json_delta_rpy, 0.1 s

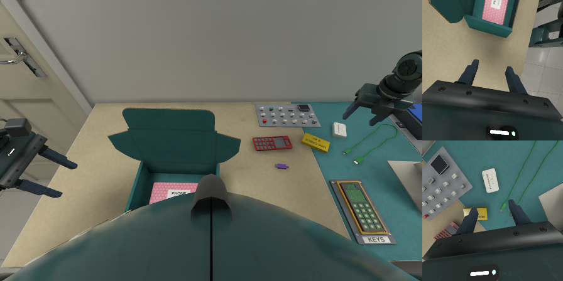R 515 -482 127, 18 -9 -98, -38 -93 1, 68. L 285 341 163, -1 -41 -91, -100 2 0, 60. Base. Head 0 52. Camera 104 0 537, 61 0 -79, 0 -100 0

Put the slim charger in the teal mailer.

{"right": {"position": {"x": 13.0, "y": -6.1, "z": -13.6}}}
